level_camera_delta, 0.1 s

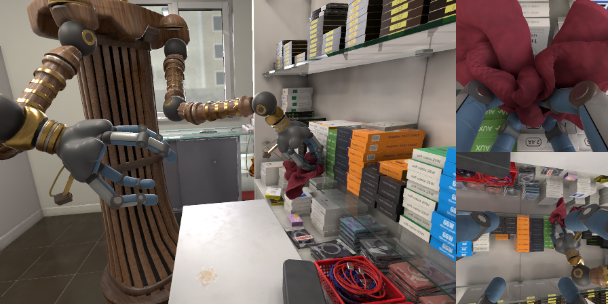R -160 159 488, 82 47 32, 5 -63 78, 109, tips 0 -65 179, 64 0 179, 0 64 179, -64 0 179. L 299 260 824, 64 77 7, -62 45 64, 14, tips 0 17 177, 20 -1 178, 1 -17 180, -19 2 179. Camera 1273, -1 24 97, 100 4 0

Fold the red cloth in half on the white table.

R500500500500500500501i500500500m500500500r500500500 L500502499500500500486t500494497i488501494m499515492r512498494
